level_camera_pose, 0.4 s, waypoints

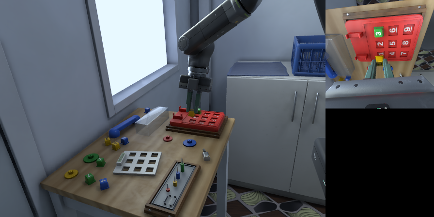R 81 349 789, -18 97 -18, 90 9 -42, 18. Camera 430, -3 39 92, 100 8 0
R520587447482597482590509458018

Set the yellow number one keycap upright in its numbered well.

R520590447482597482590509457012
